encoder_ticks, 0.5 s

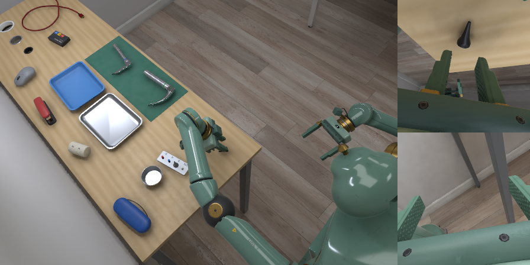R joints -14 49 27 130 -84 71 -76, 412 -250 756, 33 88 -35, 90 -41 -17, 110. L joints 114 2 -75 39 -115 125 48, 651 0 855, -31 -37 -87, 77 -64 0, 32. Torso joints 103. Camera 264 379 1874, 41 -30 -86, -73 -67 -11
1885,2600,2353,3533,1090,2856,1180,110,3342,2067,1190,2487,737,3474,2590,32,103

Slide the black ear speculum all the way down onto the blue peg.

1885,2600,2353,3533,1090,2856,1180,110,3292,2084,1197,2530,733,3420,2626,32,103
